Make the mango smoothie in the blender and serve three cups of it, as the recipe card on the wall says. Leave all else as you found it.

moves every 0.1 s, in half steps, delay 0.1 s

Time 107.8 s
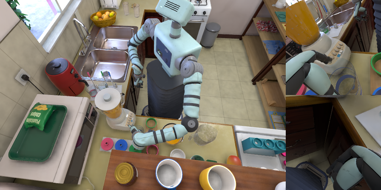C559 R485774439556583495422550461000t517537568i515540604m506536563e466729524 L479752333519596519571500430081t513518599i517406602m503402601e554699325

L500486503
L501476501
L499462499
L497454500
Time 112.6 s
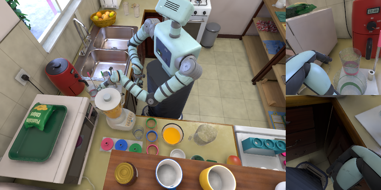C559 R485774439556583495422550461000t517537568i515540604m506536563e466729524 L412738419466585541577500564081t512518599i517406602m503402601e506718374

hold
hold
hold
hold
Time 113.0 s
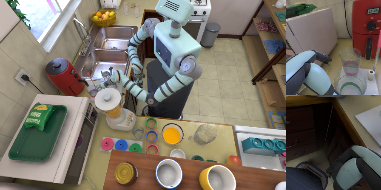C559 R485774439556583495422550461000t517537568i515540604m506536563e466729524 L412738419466585541577500564081t512518599i517406602m503402601e506718374

hold
hold
hold
hold
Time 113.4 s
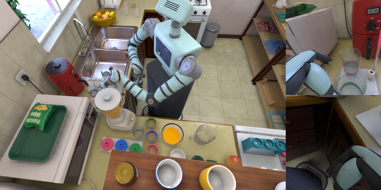C559 R485774439556583495422550461000t517537568i515540604m506536563e466729524 L412738419466585541577500564081t512518599i517406602m503402601e506718374

L503498500
L499506504
L494516509
L492528514
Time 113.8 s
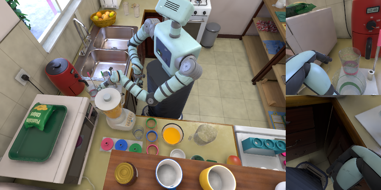C559 R485774439556583495422550461000t517537568i515540604m506536563e466729524 L412739419466585541577500564081t512518599i517406602m503402601e506718375

L487536518
L487534518
L490530516
L493524513
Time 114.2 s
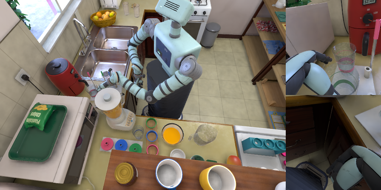C559 R485774439556583495422550461000t517537568i515540604m506536563e466729524 L408747424466585541577500563081t512518599i517406602m503402601e505718379

L496514507
L500504503
Li501497497
Li501496496
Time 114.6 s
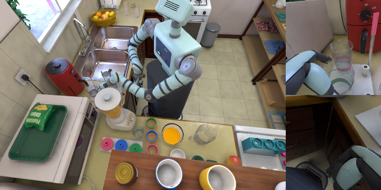C559 R485774439556583495422550461000t517537568i515540604m506536563e466729524 L407751425466585541577500564081t512518599i517406602m503402601e504718382

Li501495495
Li500497497
Li500499499
Li500501501
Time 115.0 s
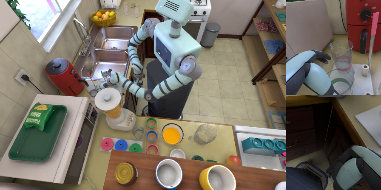C559 R485774439556583495422550461000t517537568i515540604m506536563e466729524 L407751425466585541577500564081t513518599i518401598m503402601e504718382

hold
hold
Lt500498501i500501501m500502502
Lt500496502i500504502m500505503
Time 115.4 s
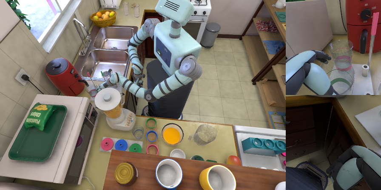C559 R485774439556583495422550461000t517537568i515540604m506536563e466729524 L407751425466585541577500564081t513518599i518403599m503402601e504718382

Li500504503
Lt500497502i500504503m500506503
Li500504502m500505502
Lt500498501i500507503m500505502
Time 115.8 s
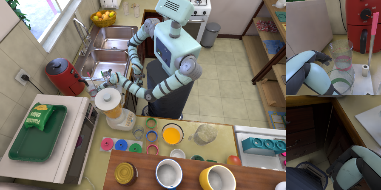C559 R485774439556583495422550461000t517537568i515540604m506536563e466729524 L407751425466585541577500564081t512515601i518406602m503408604e504718382

Lt500495503m500505501
Lm500505500
Li500498500m500505500
Lt500499500m500505500
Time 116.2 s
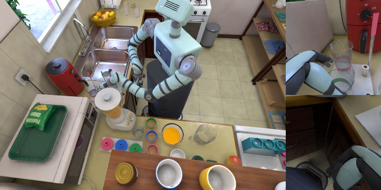C559 R485774439556583495422550461000t517537568i515540604m506536563e466729524 L407751425466585541577500563081t512514602i518410604m503414605e504718382

Lm500505500
Lt500492503i499505502m500501500
Lt500486505i499507502
Lt500482505i499509503m500502500
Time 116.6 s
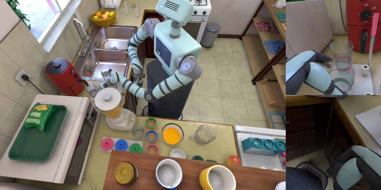C559 R485774439556583495422550461000t517537568i515540604m506536563e466729524 L407751425466585541577500564081t513515601i518408603m503417605e504718382

Lt500484504i500509503m500504500
Lt499488503i500509503m500506501
hold
hold
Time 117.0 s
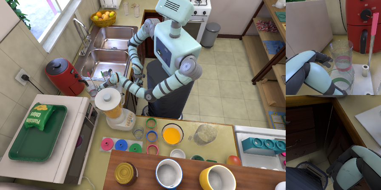C559 R485774439556583495422550461000t517537568i515540604m506536563e466729524 L407750425466585541577500564081t513509604i519409603m503416605e504718382

hold
hold
hold
hold
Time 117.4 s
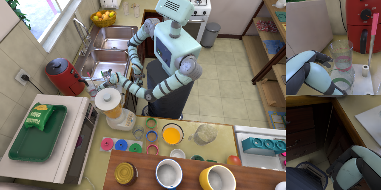C559 R485774439556583495422550461000t517537568i515540604m506536563e466729524 L407750425466585541577500564081t513510603i519409604m503416606e504718382

L503492500
L507484501500504500500
L521472504500510500500e506500477
L537464508501516501500e513504467
